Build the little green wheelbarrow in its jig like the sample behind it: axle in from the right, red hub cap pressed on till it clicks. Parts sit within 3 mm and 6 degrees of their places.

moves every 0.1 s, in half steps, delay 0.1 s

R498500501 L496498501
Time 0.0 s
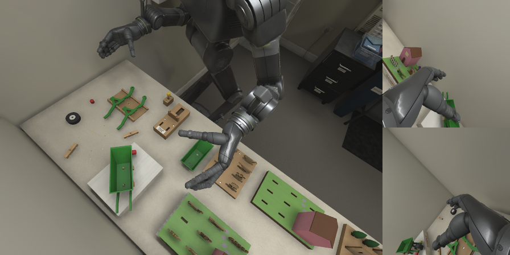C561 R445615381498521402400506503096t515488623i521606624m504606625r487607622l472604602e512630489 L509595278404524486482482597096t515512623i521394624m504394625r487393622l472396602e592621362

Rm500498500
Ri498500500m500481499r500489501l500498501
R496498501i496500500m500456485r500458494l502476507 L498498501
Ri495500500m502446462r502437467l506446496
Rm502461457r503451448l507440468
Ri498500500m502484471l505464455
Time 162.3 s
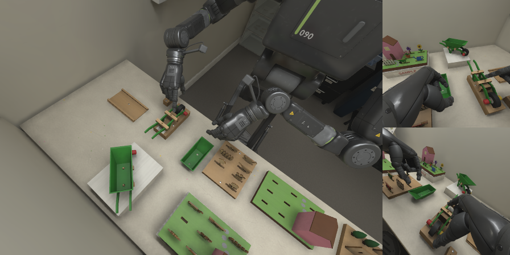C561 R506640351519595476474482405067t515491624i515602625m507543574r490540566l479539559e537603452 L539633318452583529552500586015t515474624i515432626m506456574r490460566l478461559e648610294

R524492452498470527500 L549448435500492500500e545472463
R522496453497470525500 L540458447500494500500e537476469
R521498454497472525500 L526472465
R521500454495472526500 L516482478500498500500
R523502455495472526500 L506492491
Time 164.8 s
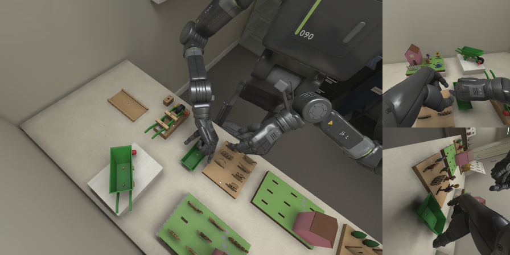C561 R525653305464582455578500437067t515491624i515602625m507543574r490540566l479539559e516615416 L549622304451583526547500588015t515474624i515432626m506456574r490460566l478461559e656605287

hold
hold
hold
L501498502
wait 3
R503508500t500506500i500495500
R503518500i500489500
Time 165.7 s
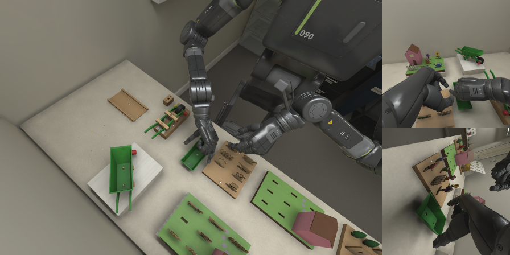C561 R525654305464582455578500437064t515493624i515600625m507543574r490540566l479539559e516615417 L549621305451583526547500588015t515474624i515432626m506456574r490460566l478461559e656605287

R503526500502500499500t500505500i500495500
R502528499t500505500i500496500
R502524499i500496501
R502518499501500502500t500508501i500491501m500500498r500500498l500500499
R503508500t500502500i500499500m499500500r500501500l500500501
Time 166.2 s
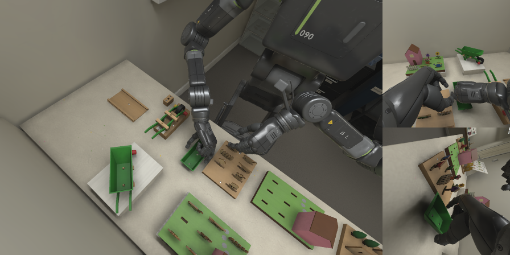C561 R526660305464582456578500437049t515502625i515589626m507543574r490540565l479539559e517615416 L549621305451583526547500588015t515474624i515432626m506456574r490460566l478461559e656605287

Ri500503499m500500501r500500501
hold
Rt500499500
hold
R500502500t500506500i500493500
R500504500t500511500i500487500
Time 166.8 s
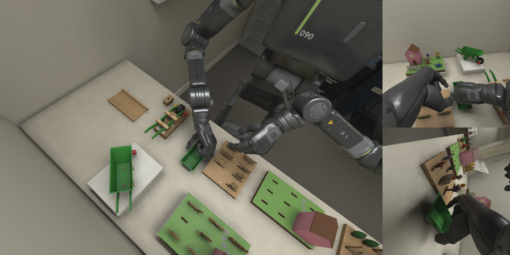C561 R526660305464582456578500437049t515503625i515590625m507543574r490540566l479539560e518616416 L549621305451583526547500588015t515474624i515432626m506456574r490460566l478461559e656605287

R500504500t500511500i500488500
Rt500504500i500495500
R502500499t500501500i500497500l500500499
Rt500505500i500493500m500500498r500500498l500500498
Rt501511499i501488499m500500497r500500497l501500497
R500498500m500500497r500500497
R500490500t500513499i501488499m500500497r500500497l501501497
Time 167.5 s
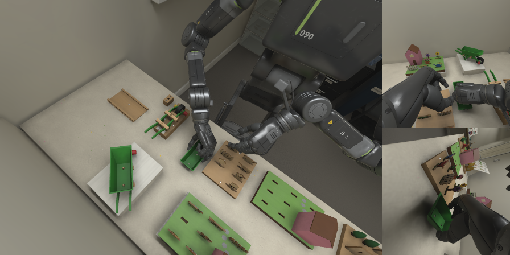C561 R526661305464582456578500437037t515510624i515580625m507544572r490540564l479539558e518616416 L549621305451583526547500588015t515474624i515432626m506456574r490460566l478461559e656605287

R498480501t500512499m500500497r500500497
R493460508m500500497r500500497l500500498e492494509
R485446516m500500497r500500497l500500498e481486514
R478436527506496498500e463472518
R470436533510494497500i501487499m500500497r500501497l500501498
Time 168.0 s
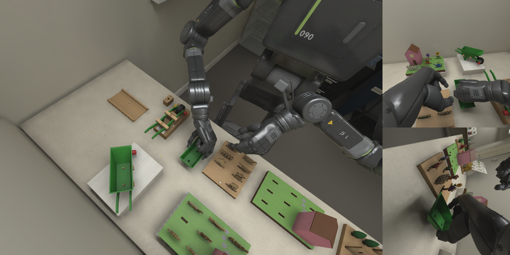C561 R524653307464582456578500437036t515511624i515581625m507544567r490540560l479540554e514613419 L549621304451583526547500588015t515474624i515432626m506456574r490460566l478461559e656605287

R463442538518488494500
R459454541525486493500m500500497l500501498 L502500499
R452458546527484492500
R448462554522486493500m500501498r500501499
R444466562
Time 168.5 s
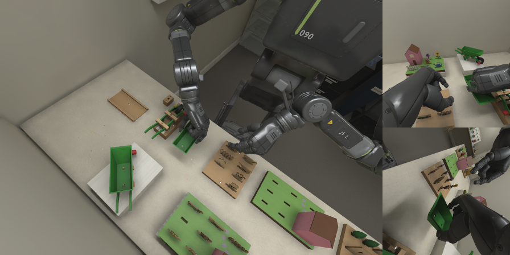C561 R514641319473591468585507447036t515511624i515580625m507544564r490541557l478541551e497598421 L549621304451583526547500588015t515474624i515432626m506456574r490460566l478461559e656605287

R442470569500500500500e478428570
R448480567488506504500r499502499e499432588
R454488562479512506500e517438595
R463500551475514507500
R471508537476514508500
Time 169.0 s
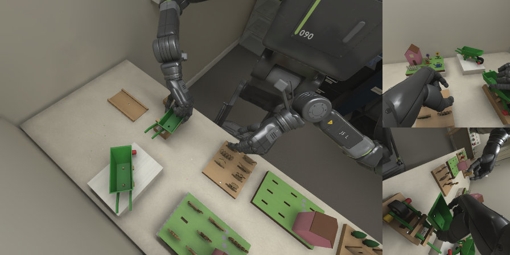C561 R500635334471588462583504444037t515511624i515580626m507545563r490543556l478542551e497582441 L549621305451583526547500588015t515474624i515432626m506456574r490460566l478461559e656605287

R483514523485510506500
R491512512491506504500
R498508504
hold
hold
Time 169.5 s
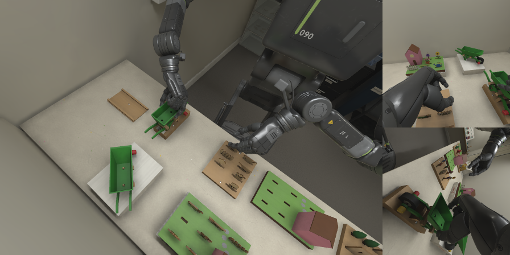C561 R496638339465582455579500439037t515511624i515580626m507545563r490543556l478542551e503583448 L549621305451583526547500588015t515474624i515432626m506456574r490460566l478461559e656605287

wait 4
R503498498
hold
hold
hold
R500500497
R500504497499498498500
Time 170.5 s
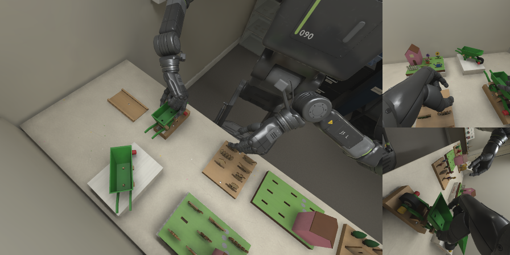C561 R497638339465582455579500439037t515511624i515580626m507545563r490543556l478542551e503583447 L549621305451583526547500588015t515474624i515432626m506456574r490460566l478461559e656605287

R500506497
R502506499
R502508499
R502512499
R502512499
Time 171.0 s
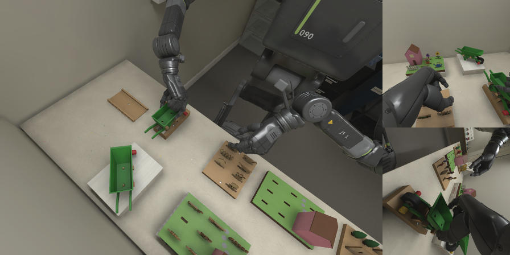C561 R497640338466582454580499440037t515511624i515580626m507545563r490543556l478542551e504584447 L549621305451583526547500588015t515474624i515432626m506456574r490460566l478461559e656605287

R502512499
hold
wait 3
Rt500506500i500494500
R502496499t500501500i500499500
Rt500499500i500501500
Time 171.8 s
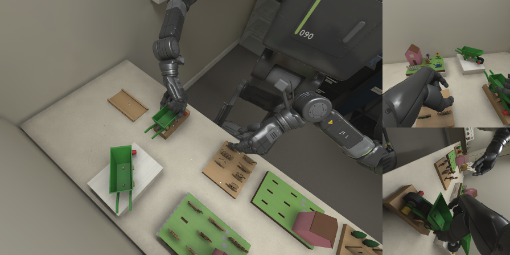C561 R497642338466582454580499440037t515511624i515581626m507545563r490543556l478542551e504585447 L549621305451583526547500588015t515474624i515432626m506456574r490460566l478461559e656605287

Rt500498500i500501500
Rt500498500i500502500
Rt500497500i500502500
Rt500494500i500507500m500499504r500499504l500499502
Rt500496500m500498507l501498505
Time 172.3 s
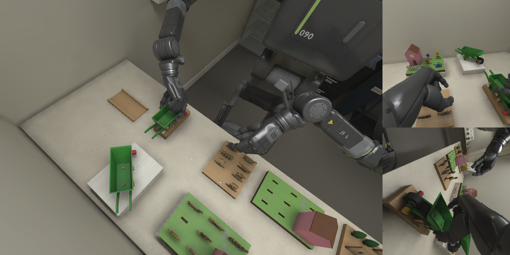C561 R497642338466582454580499440043t515507624i515584626m507545563r490543556l478542551e504585447 L549621305451583526547500588015t515474624i515432626m506456574r490460566l478461559e656605287

Rm500498507r500498506l500499504
R500496497m500500506r500500504
R500490497m500501504r500501503l500500502
R500480497m500501503r500500502
R502464499r500500502l501500502
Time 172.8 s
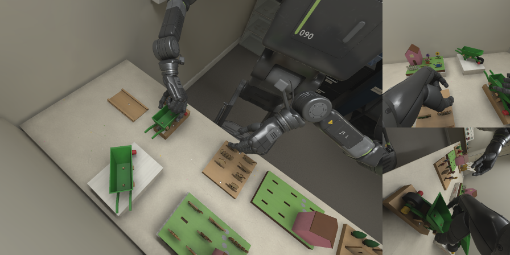C561 R496641338466582454580499440048t515504624i515590626m507543573r490542563l478540557e503584447 L549621305451583526547500588015t515474624i515432626m506456574r490460566l478461559e656605287

R502448499
R499432496r500499501l500500502
R498426494r500499501
R498432494
R498444494r500499501l501499501
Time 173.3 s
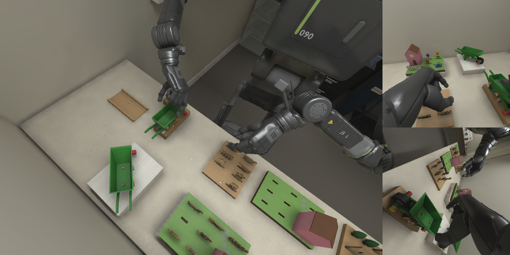C561 R496626338466582454580499440048t515504624i515590626m507543574r490541565l478540559e500578448 L549621305451583526547500588015t515474624i515432626m506456574r490460566l478461559e656605287

R499464496
R500478497
hold
hold
hold
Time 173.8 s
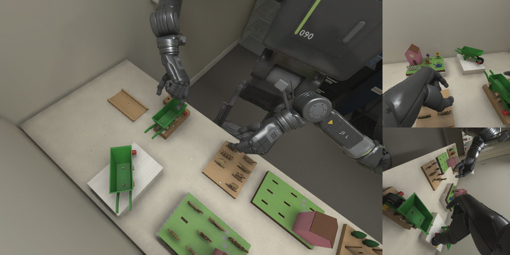C561 R496620337466582454580499440048t515504624i515590626m507543574r490540566l479539560e499576448 L549621305451583526547500588015t515474624i515432626m506456574r490460566l478461559e656605287

hold
hold
hold
hold
hold
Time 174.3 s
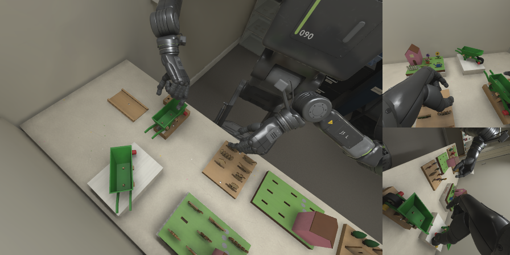C561 R496620337466582454580499440048t515504624i515590626m507543574r490540566l479539560e499577448 L549621305451583526547500588015t515474624i515432626m506456574r490460566l478461559e656605287

hold
hold
hold
hold
hold
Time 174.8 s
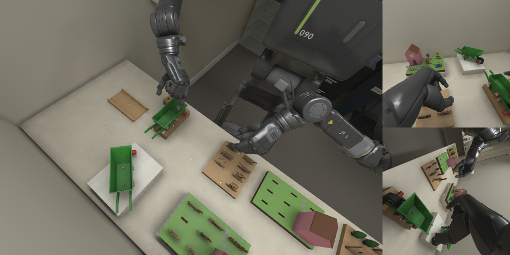C561 R496620337466582454580499440048t515504624i515590626m507543574r490540566l479539560e499577448 L549621305451583526547500588015t515474624i515432626m506456574r490460566l478461559e656605287

done
